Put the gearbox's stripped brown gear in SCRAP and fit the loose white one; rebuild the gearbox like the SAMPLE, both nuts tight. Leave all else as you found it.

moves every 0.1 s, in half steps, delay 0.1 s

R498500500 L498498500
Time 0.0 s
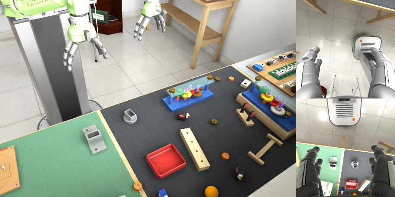C543 R446618427500600500577500564126t518426647i518574647m482574647r482426647e371571439 L507622499500600500423500436126t518574647i518426647m482426647r482574647e431572503

hold
Re500498500 L498500500e502516500
hold
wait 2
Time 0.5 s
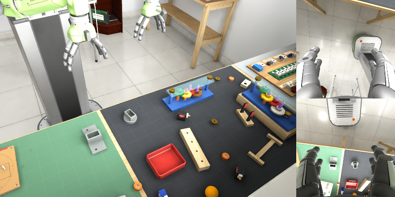C543 R445618427500600500577500564126t518426647i518574647m482574647r482426647e371571439 L507622499500600500423500436126t518574647i518426647m482426647r482574647e431574503

hold
hold
B500501500
B502506499
B504513497
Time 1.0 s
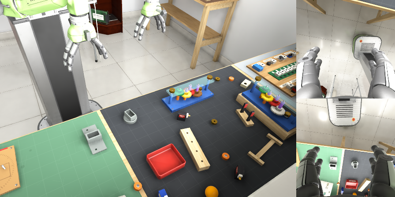C543 R446618427500600500577500564126t518426647i518574647m482574647r482426647e371571439 L507622499500600500423500436126t518574647i518426647m482426647r482574647e431574503

B506522495
B508529493
B510537491
B512543490
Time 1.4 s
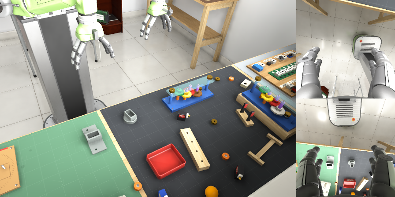C543 R454618430500600500578500563126t518426647i518574647m482574647r482426647e379571443 L516622502500600500422500437126t518574647i518426647m482426647r482574647e440574506

B514548489
B515552488
B516556487
B517560487
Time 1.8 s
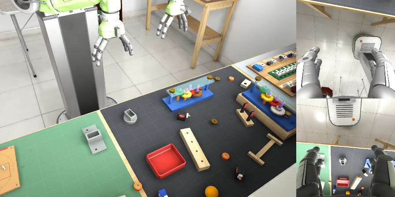C543 R473618437500600500580500560126t518426647i518574647m482574647r482426647e397571452 L538622506500600500420500440126t518574647i518426647m482426647r482574647e460574513

B517562486
B517562486
B517561486
B517560486
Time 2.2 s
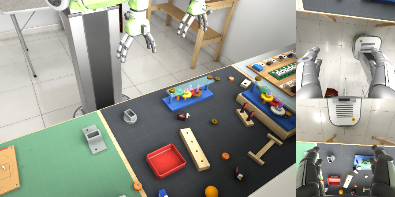C543 R499618446500600500583500556126t518426647i518574647m482574647r482426647e426571465 L568622512500600500417500444126t518574647i518426647m482426647r482574647e493574523

B517558486
B516555487
B514550489
B512545490
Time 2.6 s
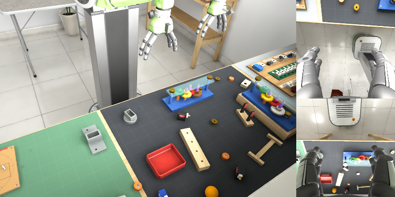C543 R518618451500600500585500553126t518426647i518574647m482574647r482426647e443571472 L589622515500600500415500447126t518574647i518426647m482426647r482574647e511574528

B511539491
B509532492
B507525494
B505517496
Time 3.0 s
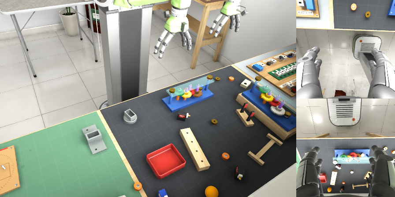C543 R533618455500600500586500551126t518426647i518574647m482574647r482426647e459571478 L605622517500600500414500449126t518574647i518426647m482426647r482574647e529574532

B503509498
hold
hold
R496498501
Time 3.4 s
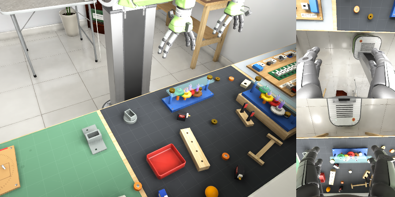C543 R535618455500600500586500551126t518426647i518574647m482574647r482426647e464571480 L608622517500600500414500449126t518574647i518426647m482426647r482574647e534574533

hold
hold
hold
hold
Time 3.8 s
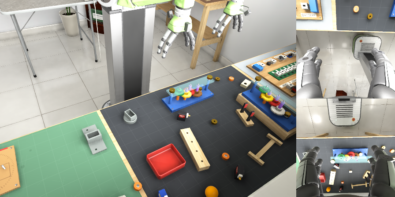C543 R535618455500600500586500551126t518426647i518574647m482574647r482426647e464571479 L607622517500600500414500449126t518574647i518426647m482426647r482574647e534574533

hold
hold
R491496481500534500500t500503500i500498500m500498500r500502500 L515498481500522500500t500497500i500503500m500503500r500497500
R488492464500570498500t500508500i500492500m500492500r500508500 L536498461500548500500t500492500i500509500m500509500r500491500
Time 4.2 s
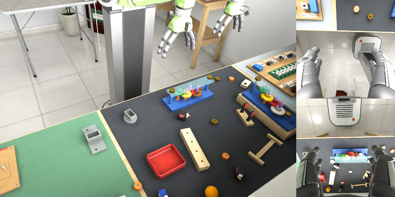C543 R535617454500600500591500542126t518427647i518573647m482573647r482427647e464570479 L609622515500600500411500455126t518573647i518427647m482427647r482573647e536574533

R486492452498592498500t500512500i500488500m500488500r500512500 L553500442502572500500t500488500i500512500m500512500r500488500
R483492448498604500500t500510500i500489500m500489500r500511500 L562500426502590500500t500489500i500511500m500511500r500489500
R483490448498608500500t500508500i500489500m500489500r500511500 L561498418500602500500t500492500i500511500m500511500r500489500
R482488452496610503500t500506500i500489500m500489500r500511500 L554496415500608500500t500495500i500511500m500511500r500489500
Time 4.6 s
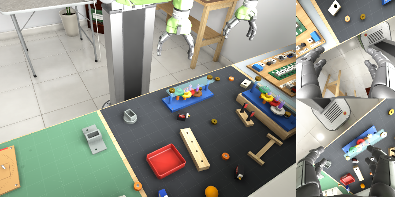C543 R532616444500600499598500479105t518439647i518561647m482561647r482439647e464568479 L620622503500600502400500507105t518560647i518440647m482440647r482560647e547576530

R482488456496610503500t500505500i500489500m500489500r500511500 L543494418500610498500t500495500i500511500m500511500r500489500
R485490458498610500500t500505500i500489500m500489500r500511500 L531492420498610498500t500494500i500511500m500511500r500489500
R487490462498610500500t500507500i500489500m500489500r500511500 L517490424498612498500t500493500i500511500m500511500r500489500
R490488463498610502500t500508500i500489500m500489500r500511500 L505490424500614498500t500492500i500511500m500511500r500489500
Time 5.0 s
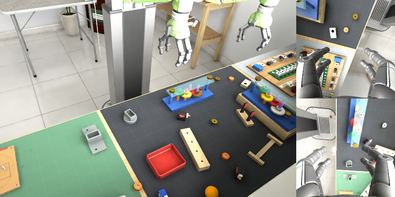C543 R529613433497600499541501409082t518447647i518546647m482546647r482454647e467561476 L629621483501600501447500585082t518552647i518455647m482455647r482545647e564576520

R494488463498610502500t500509500i500489500m500489500r500511500 L491490426500614498500t500491500i500512500m500512500r500488500
R498488464498606502500t500509500i500488500m500488500r500512500 L482490430500614498500t500491500i500512500m500512500r500488500
R499490472498588502500t500509500i500488500m500488500r500512500 L469490436498614498500t500491500i500512500m500512500r500488500
R499492480500564502500t500509500i500489500m500489500r500511500 L457488440498614500500t500491500i500510500m500510500r500490500
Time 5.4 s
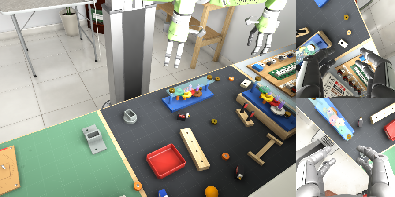C543 R528611426495600502474500404060t518457647i518534647m482534647r482466647e470556473 L627620469503600500519499598060t518542647i518467647m482467647r482533647e566576515

R498494490500536500500t500511499i500494499m500494499r500506499 L446486444498614500500t500488500i500506500m500506500r500494500
R497498496t500512499i500496499m500496499r500504499 L439486452498612500500t500488500i500504500m500504500r500496500
Rt500505499i500492498m500492498r500508498 L428488460498612500500t500495499i500509498m500509498r500491498
Rt500518495i500471489m500471489r500529489 L421488465498612500500t500482494i500528489m500528489r500472489
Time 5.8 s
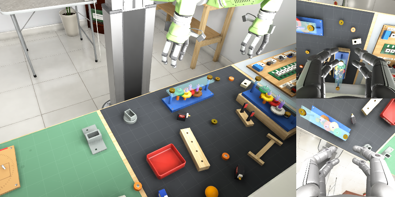C543 R528611424495600503452500412037t518471646i518524646m482524646r482476646e472554471 L613617456501600497591500541036t518528647i518476647m482476647r482524647e562577512

R498498502t500503501i500500501m500500501r500500501 L414486470498612500500t500498500i500501500m500501500r500499500
Rt500502500i500501501m500501501r500499501e502518500 L408486475498612500500t500500501i500491502m500491502r500509502e486500502
Rt500495503i500515505m500515505r500485505 L406486482500614500500e471498509
Rt500498501 L404486486500614502500
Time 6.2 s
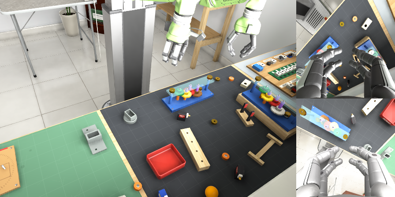C543 R528611424496600503453500412024t518477646i518517645m482517645r482483645e472555471 L597615451499600496595500468028t518524646i518480646m482480646r482520646e558577513

Ri500506501m500506501r500494501 L407484490498612502500i500497501r500503501
L415486492498606502500
L434488493500586502500
L453492496500562502500
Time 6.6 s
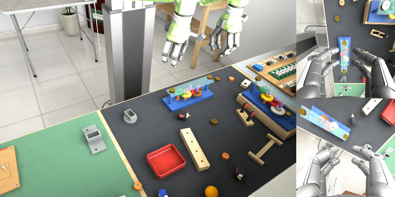C543 R528611424496600503453500412033t518475647i518524646m482524646r482476646e472556471 L576611448496600498536500407034t518525646i518475647m482476646r482525647e552577516

L476496500500532502500
hold
hold
hold
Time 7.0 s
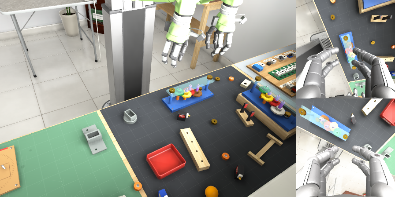C543 R528611424496600503453500412033t518475647i518524646m482524646r482476646e472556471 L573611448496600499523500403034t518525646i518475647m482476646r482525647e551576516

hold
hold
R496498503 L498498502
hold
R498498502
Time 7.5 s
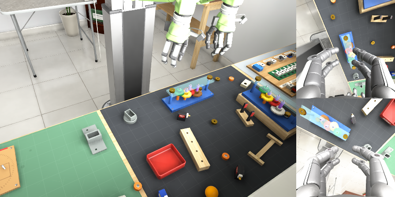C543 R528611424496600503453500412033t518475647i518524646m482524646r482476646e472556471 L573611448495600499523500403034t518525646i518475647m482476646r482525647e551576516

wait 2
R500502502 L498502502
R498514502e500516500 L498514502e500512500
R498530502e500530500 L498528500e500526500
R498544502e500538500 L498542500e500540500
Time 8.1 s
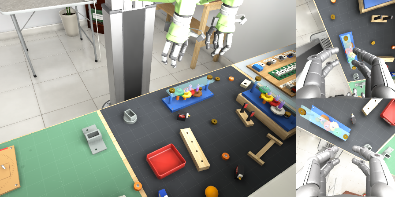C543 R528612425496600503453500412033t518475647i518524646m482524646r482476646e472557472 L573612448495600499523500403034t518525646i518475647m482476646r482525647e551577516

R498546500e500542500 L498546502e500546500
R498548500e500548500 L498548502e500548500
R498546502e500548500 L498546500e500546500
R498544502e500546500 L498544500e502544498
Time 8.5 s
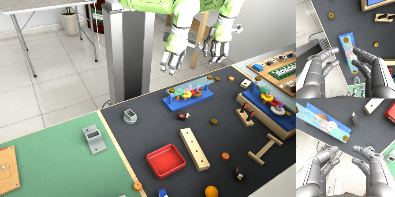C543 R528624424496600503453500412033t518475647i518524646m482524646r482476646e471569472 L573624448495600499523500403034t518525646i518475647m482476646r482525647e551589517

R498540502e500542500 L500540502e502542498
R500540502e502542500 L500540502e502542500
R500540502e502542500 L498540502e500542498
R498536500e500540500 L498536502e502540498
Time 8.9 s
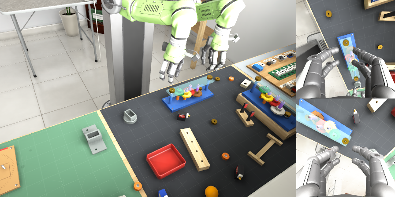C543 R528633425496600503453500412033t518475647i518524646m482524646r482476646e472578472 L573633448495600499523500403034t518525646i518475647m482476646r482525647e551598517

R498524500e502534498 L498524500e501530496
hold
hold
hold
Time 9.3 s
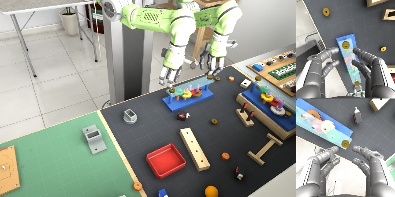C543 R528637424496600503453500412033t518475647i518524646m482524646r482476646e472582471 L573637448495600499523500403034t518525646i518475647m482476646r482525647e551602516

Re500500500 Le502502498
hold
R498504502 L500504502
R498520502 L500518502
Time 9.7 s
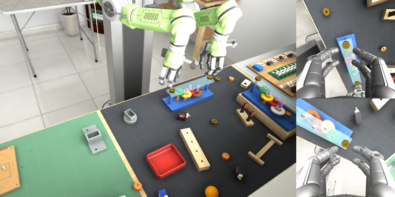C543 R528637424496600503453500412033t518475647i518524646m482524646r482476646e472582471 L573637448495600499523500403034t518525646i518475647m482476646r482525647e551602516

R500534502498500500500 L500532502e497512505
R500538502 L500538502e497508509
R500532502t500504500i500497500m500497500r500503500 L498534502t500497500i500504500m500502500r500496500e497506509
R498520502t500505500i500495500m500495500r500505500 L498522502t500495500i500505500m500504500r500495500e497504507
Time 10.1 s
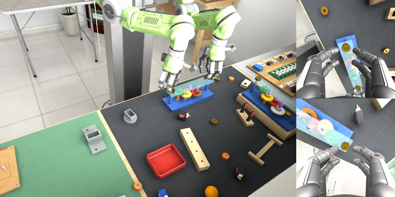C543 R528643425495600502453500412033t518475647i518524646m482524646r482476646e471585472 L573643448495600499523500403034t518525646i518475647m482476646r482525647e551604517

R498510502t500505500 L498510502i500505500r500495500
Rt500505500i500495500m500495500r500505500 Lt500496501i500506500m500504501r500494500
Rt500501500i500499500m500499500r500501500 Lt500496501m500504501
Rt500517493i500476490m500477490r500523490 Lt500501500m500504500
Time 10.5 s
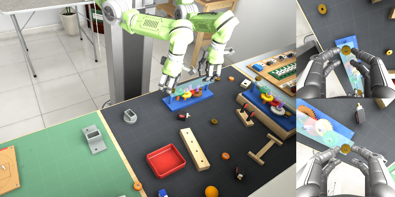C543 R528646425495600502453500412023t518481647i518520647m482519646r482481646e471587472 L573646448495600499523500403024t518520647i518481647m482479646r482519647e550605518

Rt500527486i500462478m500464479r500536479 Lt500494497i500509497m500507497r500492497
Rt500528485i500461477m500466479r500534479 Lt500485494i500520491m500518492r500482492
Rt500525488i500465482m500479489r500521489 Lt500480492i500527487m500523489r500476488
R499498496500470500500t500520492i500471487m500485494r500515494 L501500496500472500500t500478490i500529485m500521489r500479488
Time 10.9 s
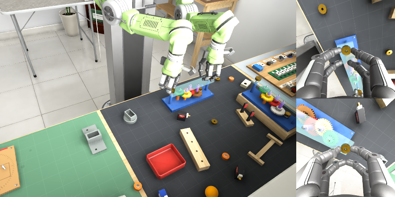C543 R528647425495600502453500412018t518483646i518517646m482505640r482495640e471587472 L573646448495600499523500403019t518519646i518483646m482488644r482509644e550605518

R498498490500424500500t500521491i500470486m500484493r500516493 L505498491500426500500t500480491i500527487m500514493r500486493
R500498486500396500500t500520491i500470486m500485492r500516492 L508498488500396500500t500483493i500524489m500510495r500489495
R499498484500386500500t500516494i500476490m500490495r500510495 L510498488500386500500t500488496i500517493m500504499r500496499
R502498486500386500500t500509497i500486495m500499499r500501499 L513498492500386500500r500496498
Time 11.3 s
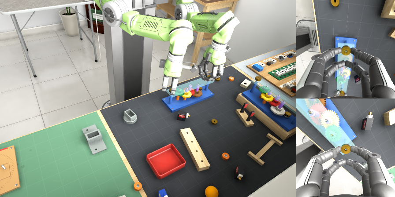C543 R528646422495600499508500400018t518484646i518518646m482505642r482495642e472589471 L574646446496600497572500431018t518517646i518483646m482493642r482505642e551603518

R506500487500386500500t500508497i500487496m500501500r500499500 L515498495500386500500
R510500488500386500500t500508497i500487496 L516498499500386500500t500489495i500516493m500504498r500496498
R513500492500386500500e504506497 L517500503500386500500t500490496i500515494m500502499r500497499e500496502
R513500496498386500500t500512496i500483494m500495498r500505498 L515500505500386500500r500498499
